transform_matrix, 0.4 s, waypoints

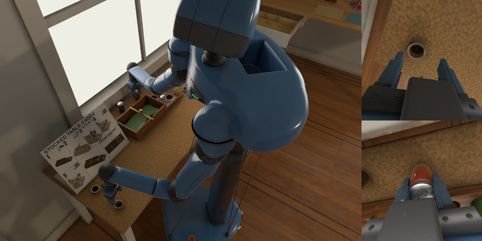R 310 -719 820, 0 1 -100, -72 -69 0, 41. L 471 48 847, 0 0 -100, -42 -91 0, 67. Base. Camera 281 687 2050, -14 -66 -74, -98 19 1
right matrix: 0.689 -0.724 0.001 0.310 -0.724 -0.689 0.005 -0.719 -0.003 -0.004 -1.000 0.820; gripper: 0.041
left matrix: 0.905 -0.425 0.004 0.471 -0.425 -0.905 0.001 0.048 0.003 -0.002 -1.000 0.847; gripper: 0.067
base: 0.000 0.000 0.000

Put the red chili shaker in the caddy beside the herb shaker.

right matrix: 0.781 -0.624 0.001 0.305 -0.624 -0.781 0.004 -0.721 -0.002 -0.004 -1.000 0.870; gripper: 0.001
left matrix: 0.905 -0.425 0.004 0.471 -0.425 -0.905 0.000 0.049 0.004 -0.002 -1.000 0.847
